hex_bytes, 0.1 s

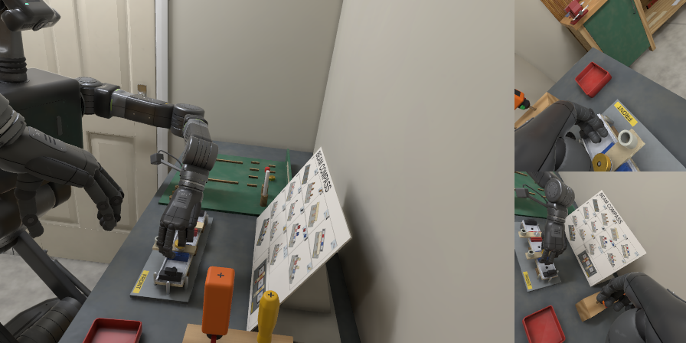R -217 282 387, 0 100 0, 84 0 54, 64, tips 14 7 124, 21 86 126, 4 87 126, -13 87 122, -27 89 109. L -138 520 652, -1 100 1, 22 -1 98, 42, tips 9 -14 125, 24 -71 125, 6 -71 125, -10 -40 66, -22 -40 59. Base. Camera 593, 5 43 90, 99 -11 0

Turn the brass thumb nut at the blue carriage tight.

800800800800800800554800800800800800800800800800800800800800800800800800800800800800B838117F0800800800800800800800800800800800800800800800800
